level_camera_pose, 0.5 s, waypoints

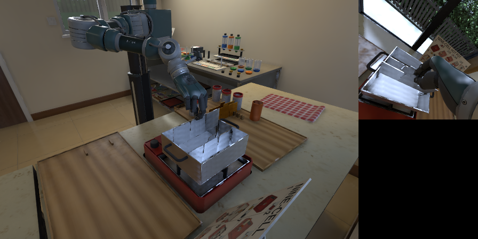R 55 303 549, 7 100 -6, 57 -9 -81, 0, tips 14 43 124, 24 52 125, 6 54 125, -10 43 56, -22 42 51. Base. Camera 1277, -1 50 86, 100 2 0
R514576387507600494557491419000t500500500i500500500m500500500r500500500l500500500 B500500500

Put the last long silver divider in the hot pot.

R514588387507600494557491419001t511548464i492471482m498476483r500499500
